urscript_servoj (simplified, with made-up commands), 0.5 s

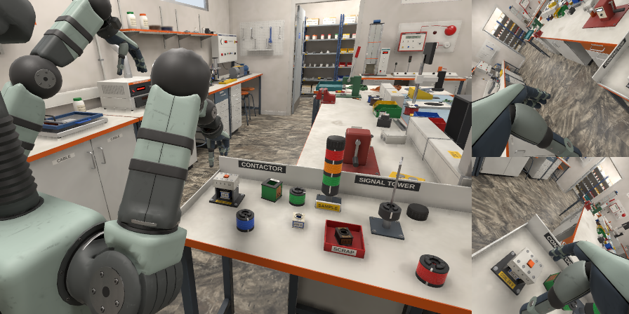R joints 153 2 32 94 28 -22 -2, 566 -64 191, 1 0 -100, 100 9 1, 81, tips 12 -9 103, 20 88 105, 5 88 106, -9 34 55. L joints 152 -6 7 27 70 -86 -62, 525 201 462, 0 0 -100, -100 0 0, 81, tips 13 10 103, 18 -89 104, 3 -89 105, -11 -90 102. Torso joints 654. Base. Camera -110 -464 521, 83 41 -39, 43 -90 -3
right: servoj([2.6659, 0.0307, 0.5518, 1.6444, 0.4895, -0.3763, -0.0394])
right: rq_move(0)
right: set_thumb([0.012, -0.009, 0.103])
right: set_index([0.020, 0.088, 0.105])
right: set_middle([0.005, 0.088, 0.106])
right: set_ring([-0.009, 0.034, 0.055])
left: servoj([2.6604, -0.0991, 0.1286, 0.4686, 1.2236, -1.4923, -1.0787])
left: rq_move(0)
left: set_thumb([0.013, 0.010, 0.103])
left: set_index([0.018, -0.089, 0.104])
left: set_middle([0.003, -0.089, 0.105])
left: set_ring([-0.011, -0.090, 0.102])
set_torso([0.654])
set_base([0.000, 0.000, 0.0000])

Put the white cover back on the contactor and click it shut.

halt
